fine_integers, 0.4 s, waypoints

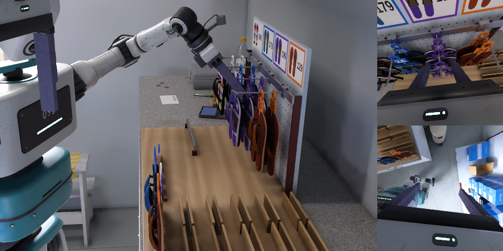R 311 -312 1345, 0 0 -100, 0 -100 0, 128. L 483 482 1181, 59 24 -77, 38 -93 0, 62. Base. Camera 702 -836 1572, -25 90 -36, 96 28 1
31127,-31154,134464,-31414,0,-2,12800,48295,48150,118137,-27816,-5410,-10105,6242,0,0,0

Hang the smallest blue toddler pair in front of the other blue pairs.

31131,-31159,134462,-31415,1,-2,12800,47748,47890,118832,-27818,-5418,-10096,6242,-1,1,-4
